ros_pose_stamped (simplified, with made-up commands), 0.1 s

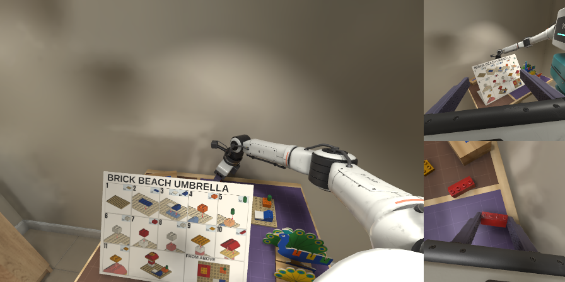R 616 -433 19, 35 15 -92, 39 -92 0, 66. L 378 271 378, 27 -95 -16, -96 -28 4, 128. Base. Head -37 32. Camera 142 -54 620, 68 -51 -53, -60 -80 0
right_pose: {position: {x: 0.6156, y: -0.4333, z: 0.0191}, orientation: {x: -0.961, y: -0.194, z: -0.190, w: 0.040}}
right_gripper: {position: 0.0659}
left_pose: {position: {x: 0.3778, y: 0.2711, z: 0.3775}, orientation: {x: 0.618, y: -0.447, z: 0.509, w: 0.399}}
left_gripper: {position: 0.1280}
base: {forward: 0.0000, left: 0.0000, turn_left: 0.000}
head: {pan: -0.645, tilt: 0.560}

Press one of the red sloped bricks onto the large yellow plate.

right_pose: {position: {x: 0.6156, y: -0.4332, z: 0.0190}, orientation: {x: -0.961, y: -0.194, z: -0.190, w: 0.039}}
right_gripper: {position: 0.0259}
